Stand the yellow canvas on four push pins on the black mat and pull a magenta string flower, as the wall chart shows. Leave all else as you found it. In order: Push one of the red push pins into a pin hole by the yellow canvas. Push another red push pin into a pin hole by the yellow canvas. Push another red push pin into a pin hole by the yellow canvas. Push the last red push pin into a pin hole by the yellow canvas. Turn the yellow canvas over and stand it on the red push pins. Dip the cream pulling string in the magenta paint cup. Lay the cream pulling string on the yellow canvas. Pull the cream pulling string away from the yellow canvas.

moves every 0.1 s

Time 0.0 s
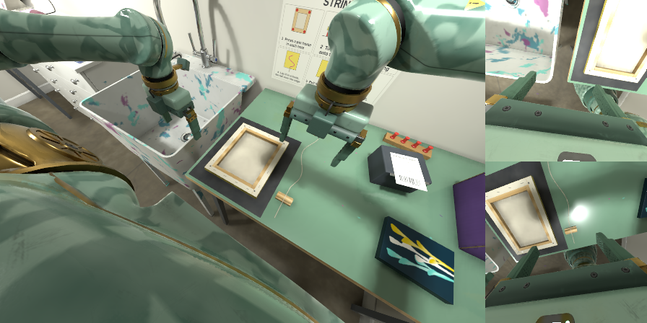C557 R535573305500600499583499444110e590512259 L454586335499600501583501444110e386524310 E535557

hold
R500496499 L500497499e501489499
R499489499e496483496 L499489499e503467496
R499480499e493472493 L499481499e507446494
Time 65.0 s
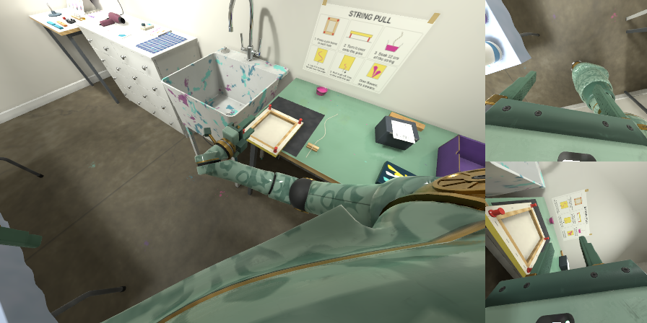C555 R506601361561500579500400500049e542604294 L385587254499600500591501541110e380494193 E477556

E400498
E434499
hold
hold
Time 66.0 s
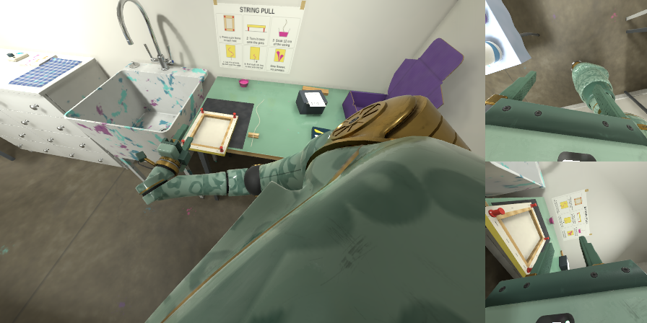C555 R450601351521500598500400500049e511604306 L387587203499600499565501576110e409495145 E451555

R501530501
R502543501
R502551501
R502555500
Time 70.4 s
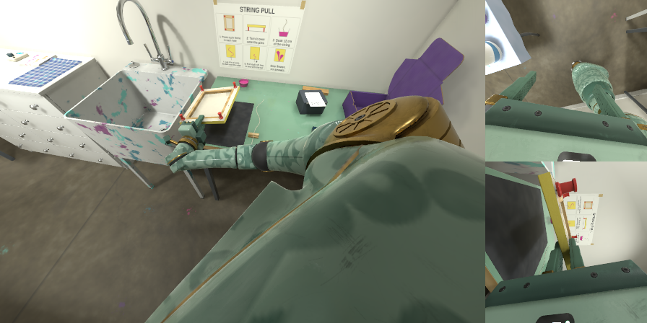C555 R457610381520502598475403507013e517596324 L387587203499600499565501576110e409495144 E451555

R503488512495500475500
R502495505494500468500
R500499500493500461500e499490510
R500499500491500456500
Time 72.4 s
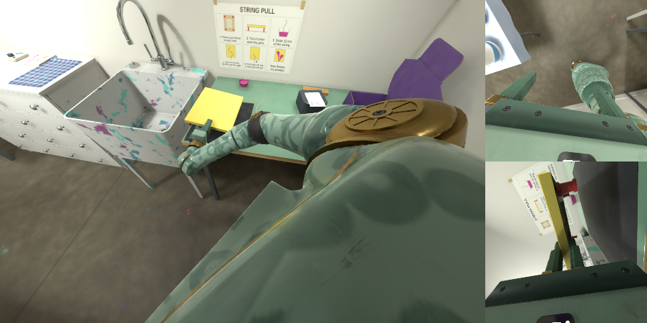C555 R463622384519501598489599501013e513582336 L387587203499600499565501576110e409495145 E451555

R508520498499500490500
R505514498499500494500
R502511499
R501510500
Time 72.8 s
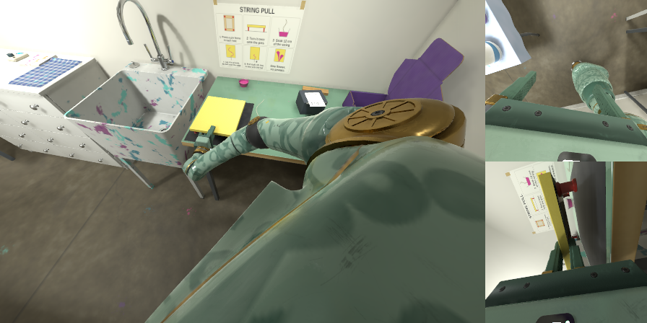C555 R465629384518501598500600499013e512584334 L387587203499600499565501576110e409495145 E451555

R501510500
R501509499
R500505499
hold
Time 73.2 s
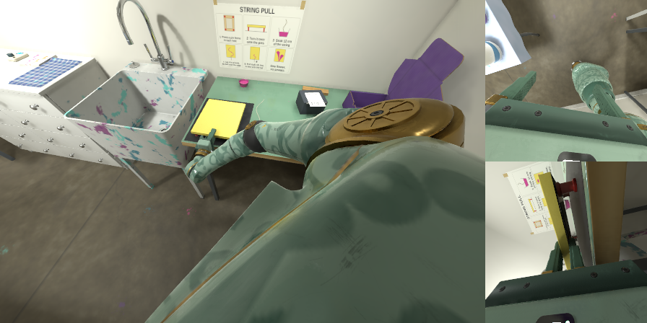C555 R465633384519501598500600499013e510585331 L387587203499600499565501576110e409495145 E451555

hold
hold
R501499500500500500515
hold
hold
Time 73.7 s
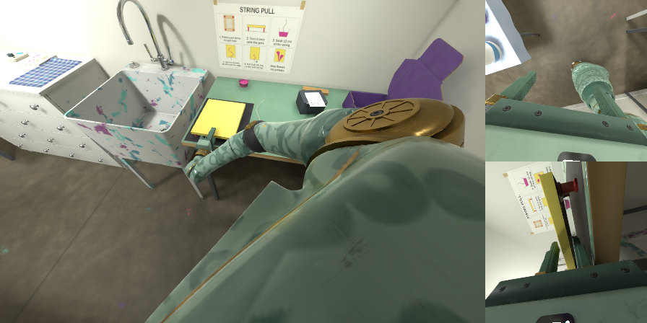C555 R465633384518501598500600499028e511585332 L387587203499600499565501576110e409495145 E451555

hold
R499500492
R496500479
R494498472499501502500
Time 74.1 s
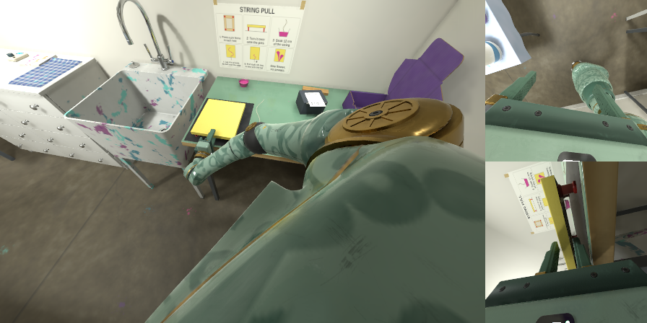C555 R465633379518501598500600499028e511587330 L387587203499600499565501576110e409495145 E451555

R495492472498503505503
R498485481497505509506
R502480494496507512500e508500504
R506481506495509515505
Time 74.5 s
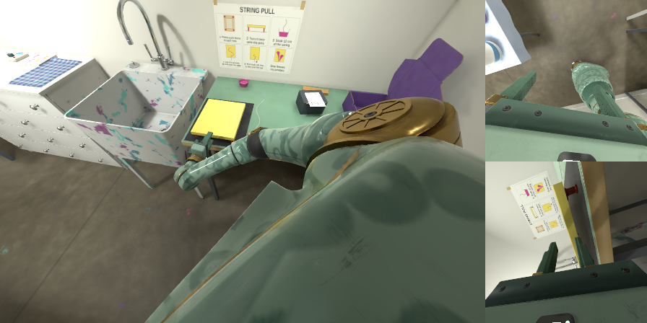C555 R464628372524509597488599494034e514589330 L387587203499600499565501576110e409495145 E451555

R509485515495510516500
R511490520495509515504
R511494522495509515500
R512497523494509516504
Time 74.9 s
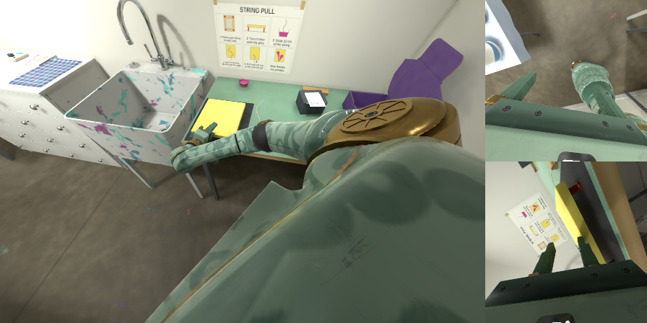C555 R467623379534524591464593489043e517586334 L387587203499600499565501576110e409495145 E451555

R512499524494509516500
R512501524494509516504
R513502523494509515500
R515504522494509515505
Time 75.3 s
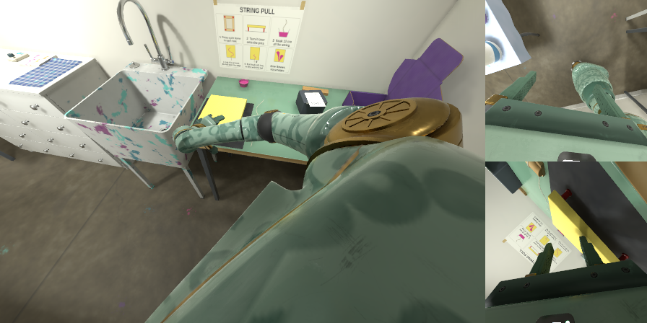C555 R472623390538541583442580488050e521581339 L387587203499600499565501576110e409495145 E451555

R516504520494508516500
R519506517494508516500
R523505515494509515500
R525505511494509515500e526490510
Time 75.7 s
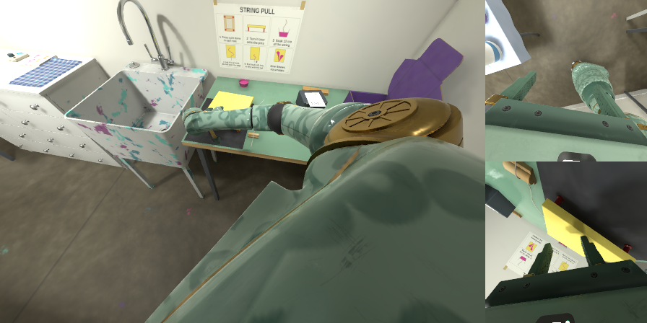C555 R480624397537557574423563490055e529578344 L387587203499600499565501576110e409495145 E451555

R526505507494509515500
R527504502494509515500
R527503497494509515500
R526502494494509515500
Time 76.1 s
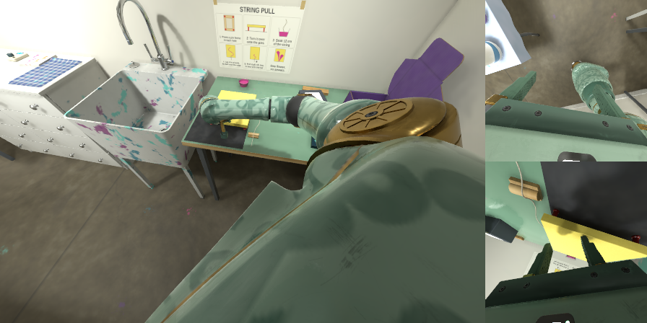C555 R491626398531571563410543496055e543573346 L387587203499600499565501576110e409495144 E451555

R525502492494509515500
R524501491494509515500
R524501491494509515500
R524502490493508516500
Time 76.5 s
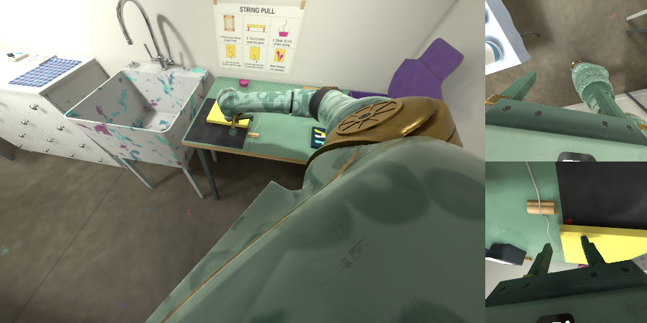C555 R501627395522582552403522506055e558568347 L387587203499600499565501576110e409495145 E451555

R524502490493508516500
R521500491494508514500
R516500493496506510500
R510500496497504507500
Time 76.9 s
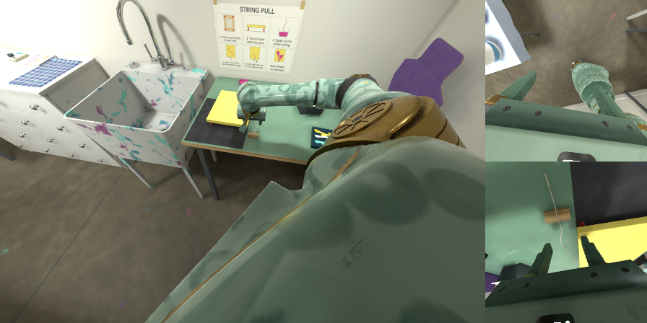C555 R509627391510589544401504515055e571559345 L387587203499600499565501576110e409495145 E451555

R505500498
hold
hold
hold
R498491500
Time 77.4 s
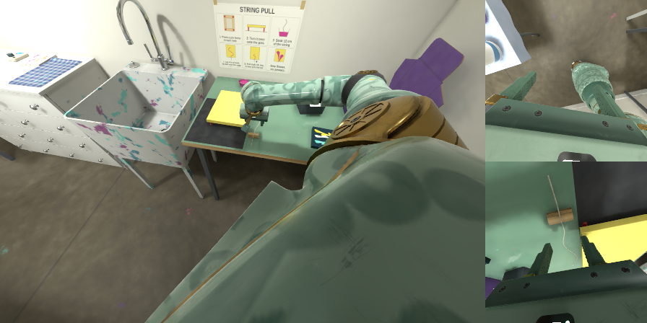C555 R511627390507590542402500518055e573558345 L387587203499600499565501576110e409495145 E451555

R497481500499500499500
R497468500
R499462499
R501465499
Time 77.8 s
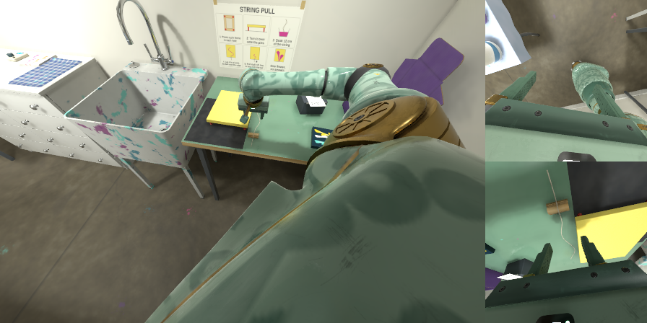C555 R510615390508591541402501517055e574554346 L387587203499600499565501576110e409495145 E451555

R501474500
R501486501
R500496500
hold
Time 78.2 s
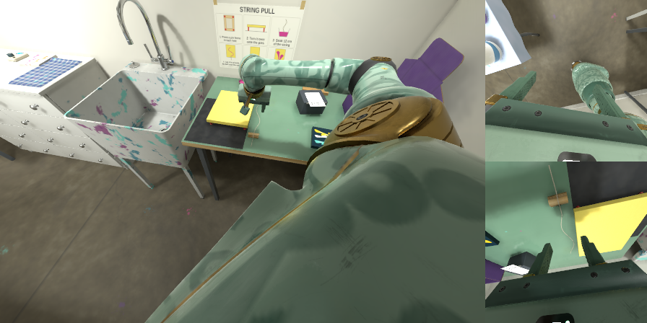C555 R510608390508591541402501517055e575551346 L387587203499600499565501576110e409495145 E451555

hold
hold
B500496501
B499487504
B498478506
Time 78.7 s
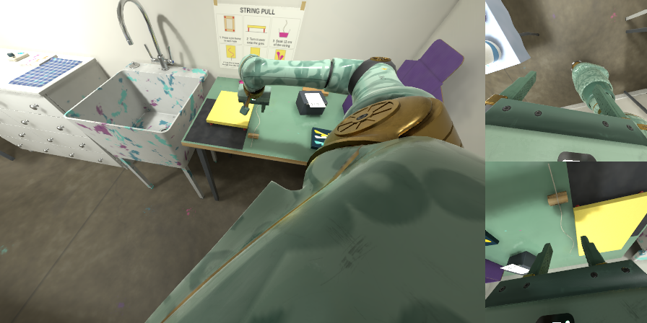C555 R510608391509591541402501518055e575551347 L387587203499600500565501576110e409495145 E451555

B498470508
B498463510
B498457512
B498452513
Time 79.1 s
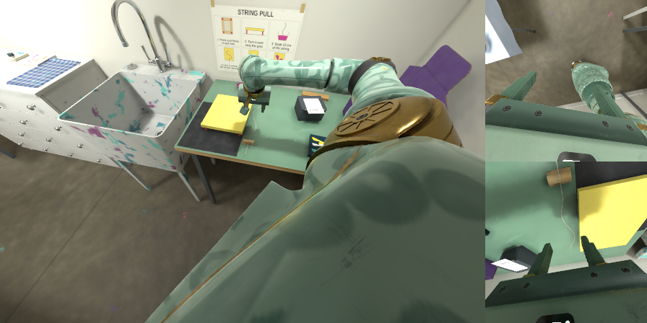C555 R510608391508591541402501517055e575551346 L387587203499600500565501576110e409495145 E451555

B498449514
B497448514
B497450514
B498453513
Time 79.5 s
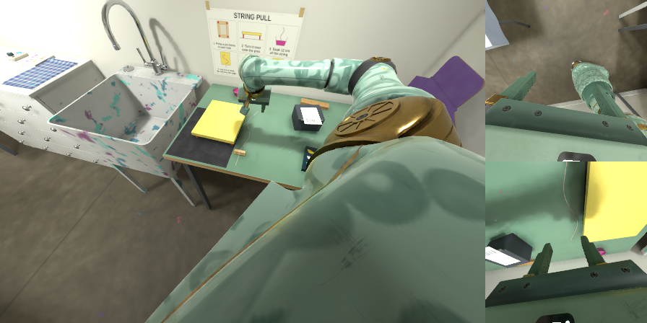C555 R510608390508591541402501517055e574551346 L387587203499600499565501576110e408495144 E451555

B498457512
B498462511
B498469508
B498478506
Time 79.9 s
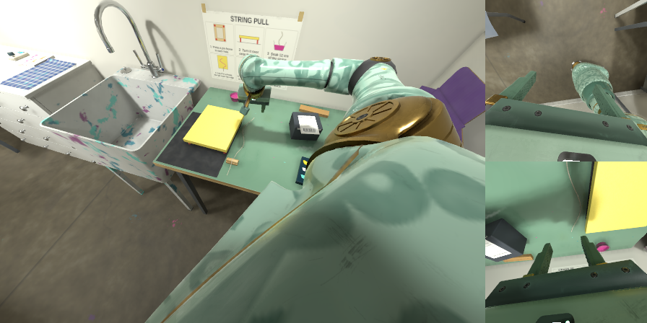C555 R510608390508591541402501517055e574551346 L387586203499600499565501576110e408495144 E451555

B499487504
hold
hold
hold
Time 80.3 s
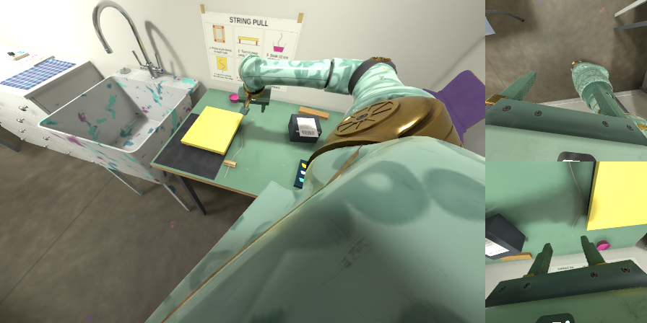C555 R510608390508591541402501517055e575551346 L387587203499600499565501576110e409495145 E451555

hold
hold
hold
hold
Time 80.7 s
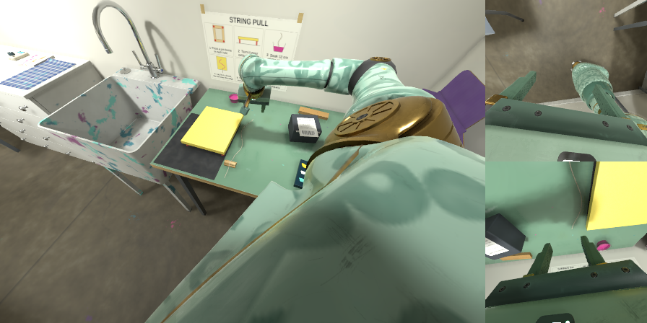C555 R510608390508591541402501517055e574551346 L387587203499600499565501576110e409495145 E451555

R495501509499501500500
R489504520498502500500
R481505530498504500500
R476506536498505501500
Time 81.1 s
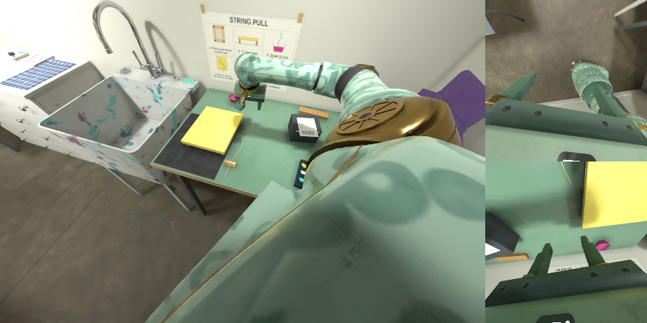C555 R505610398510592539402502521055e567557348 L387587203499600499565501576110e409495145 E451555

R474511537498505501500
R474516536498504502500
R475520535499504502500
R477520534499504502500
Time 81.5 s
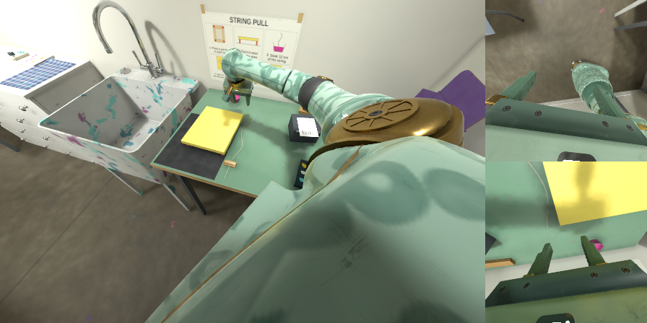C555 R494616413510594534404501527055e546565350 L387587203499600499565501576110e409495145 E451555

R481517527500503501500
R486512519500503501500
R493506510
hold
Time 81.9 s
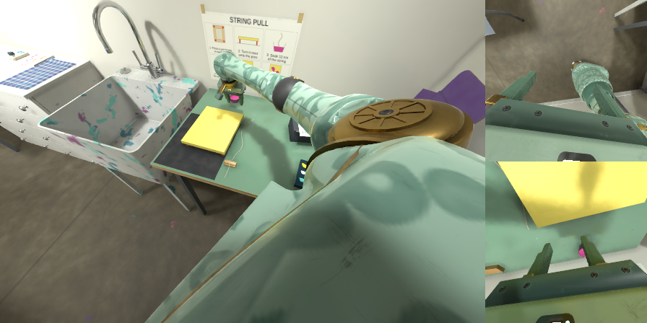C555 R488622422511594532405500531055e530564350 L387587203499600499565501576110e409495145 E451555

hold
hold
hold
hold
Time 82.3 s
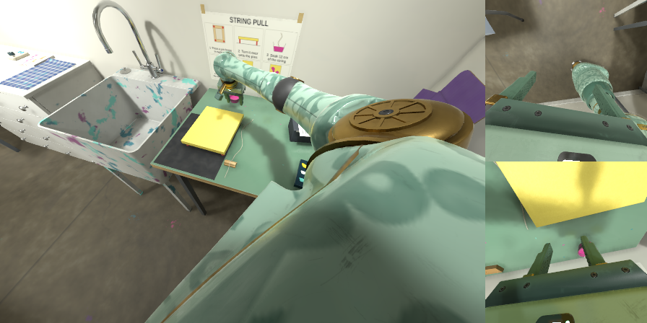C555 R488622422510594532405500531055e530565350 L387587203499600499565501576110e409495145 E451555

R500512501
R499525502
R498528501
R498524499
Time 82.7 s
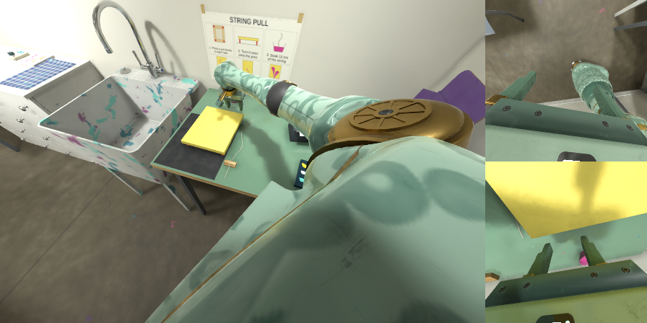C555 R487632423511594532405500531055e526566349 L387587203499600499565501576110e409495144 E451555

R497515496
R496507493
R494501491
R494500490
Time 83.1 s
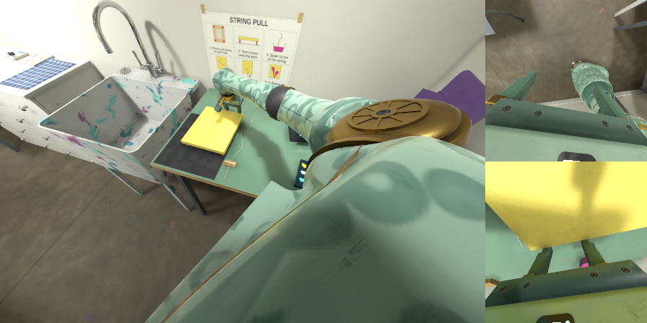C555 R485635420510594533405500531055e525569348 L387587203499600499565501576110e409495145 E451555

R494500490
R494500490
R492499488
R489499485
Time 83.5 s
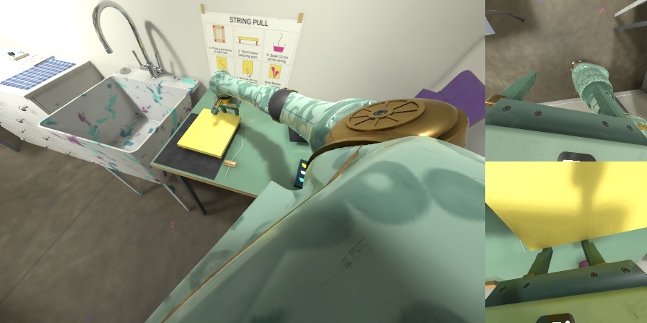C555 R482635415510594533405500531055e528571347 L387587203499600499565501576110e409495145 E451555

R486499483
R485500481
R484500480
R485500481
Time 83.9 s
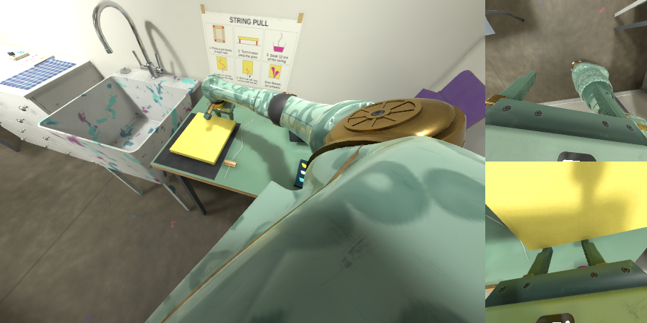C555 R476635407510594533405500531055e528573346 L387587203499600499565501576110e409495145 E451555

R485500482
R487500484
R492500490
hold
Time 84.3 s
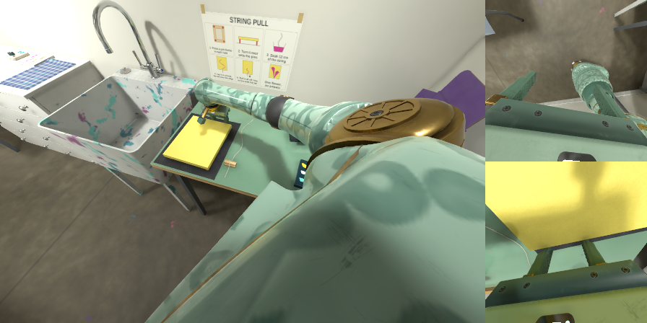C555 R471635401510594533405500531055e526575345 L387587203499600499565501576110e409495145 E451555

hold
hold
hold
R501487502
R502474503
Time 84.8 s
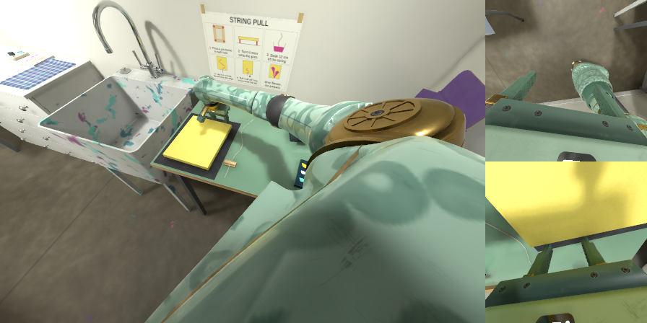C555 R471633401510594532405500531055e527574345 L387587203499600499565501576110e409495145 E451555

R504465501501500499500
R505462495e513487508
R507465480501500500500
R510472464501499499500
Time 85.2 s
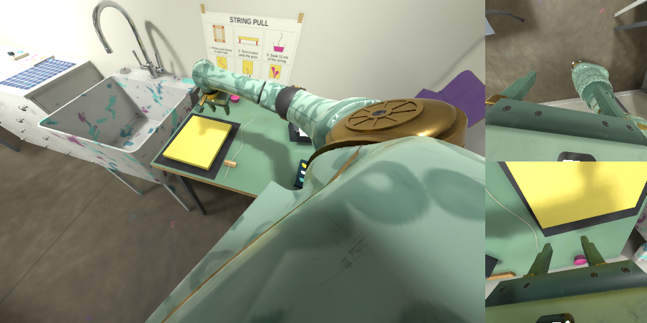C555 R474616396510593534405499531055e533570348 L387587203499600499565501576110e409495144 E451555

R512479455501499499500
R513485452501500499500
R513493450501500499500
R513501450501500498500
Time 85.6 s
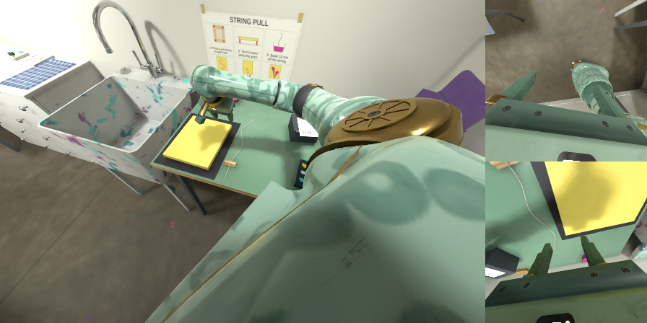C555 R479611378510592537404499530055e544568349 L387587203499600499565501576110e409495145 E451555

R513510451501500498500
R512519453501500499500
R511527457501500499500
R510531462501500499500
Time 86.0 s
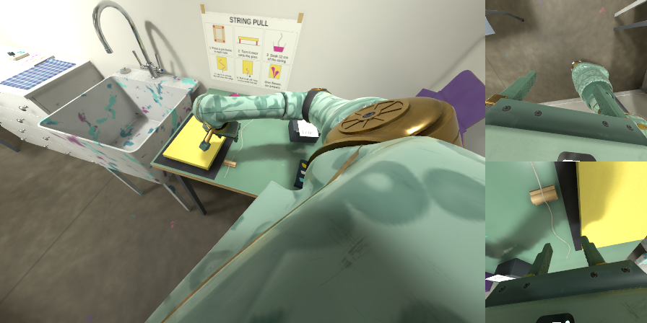C555 R485619357512591540404500529055e549571347 L387587203499600499565501576110e409495145 E451555

R507528470
R505521479500500499500
R503511489
hold
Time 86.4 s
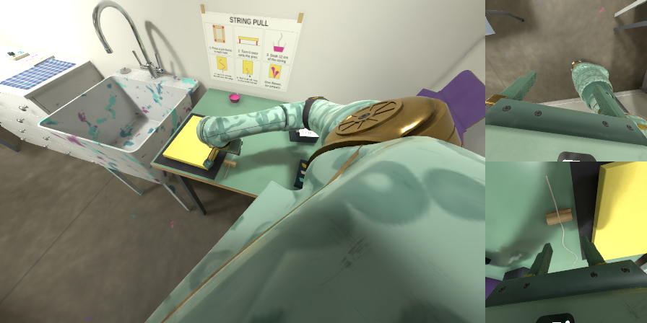C555 R487627349513590541404500529055e550575345 L387587203499600499565501576110e409495145 E451555

hold
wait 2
R501509501500499500481
R502517501500499500468
R503520501
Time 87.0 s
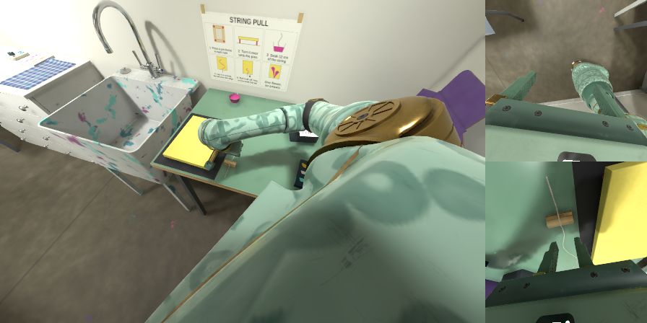C555 R487631350513591540404501529023e551577344 L387587203499600499565501576110e409495145 E451555

R502518501500500501497
R501516500
R500512500
R500509500
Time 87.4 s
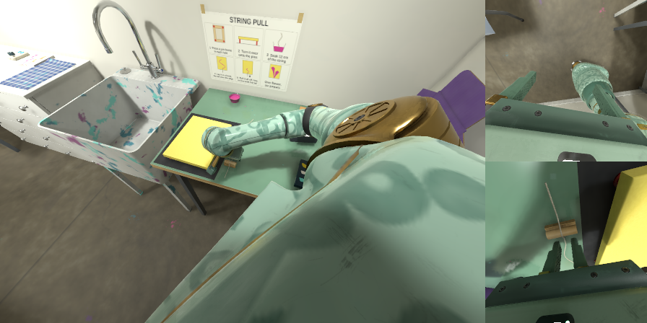C555 R487638350512591540404500529020e551579342 L387587203499600499565501576110e409495145 E451555

R500506500501500500536
R501503500
R501501500500500500500
hold
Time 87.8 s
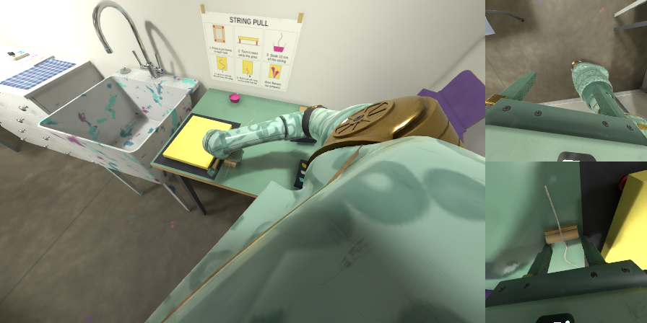C555 R487639350512590541404500529056e551580342 L387587203499600499565501576110e409495145 E451555

hold
R500499500500500500460
R500499500500500500460
R500500500500500500460
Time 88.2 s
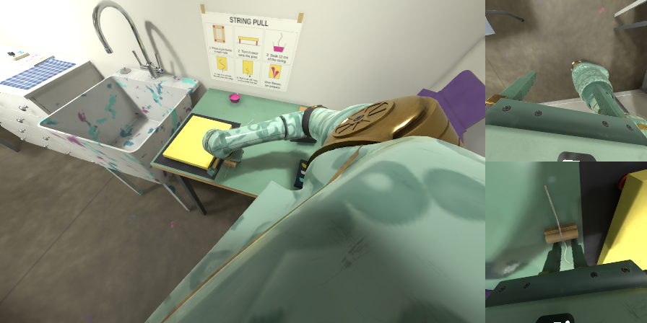C555 R487639350512590541404500529014e551580342 L387587203499600499565501576110e409495145 E451555

R500500500500500500479
hold
hold
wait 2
R501498501502498500500
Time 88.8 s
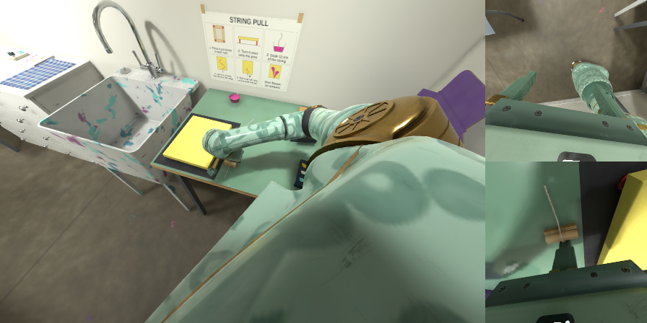C555 R487640350512591541404500529000e551580342 L387587203499600499565501576110e409495145 E451555

R501495503503496500500
R502490505504495500500
R502485508504495500500
R503480512504495499500
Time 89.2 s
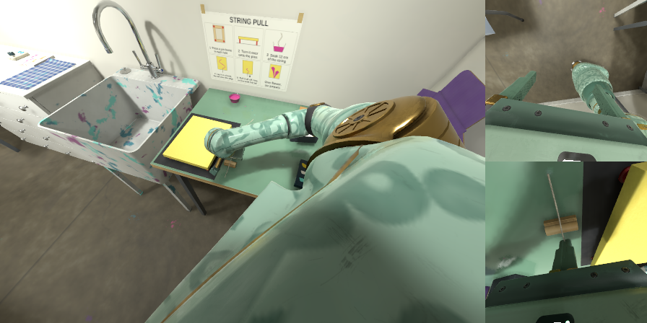C555 R488637352510589545403499523000e553578342 L387587203499600499565501576110e409495145 E451555

R504476515504495499500
R505470517504495500500
R506465520504495500500
R507460524504495499500
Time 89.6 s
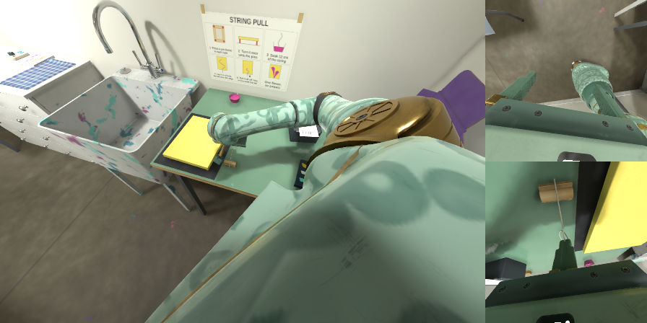C555 R490623360506585552401498514000e557571346 L387587203499600499565501576110e409495145 E451555

R507456526504496499500
R508453527505496499500
R508452527505495500500
R508452528504495500500
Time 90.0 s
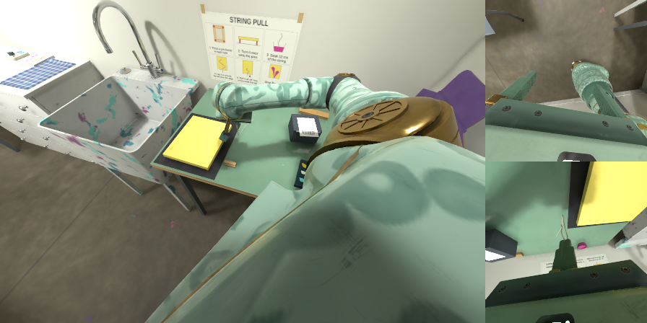C555 R492606370503582557400498508000e563560348 L387587203499600499565501576110e409495145 E451555

R508452528504495500500
R508452528504495499500
R508452528504495499500
R508453529505495500500
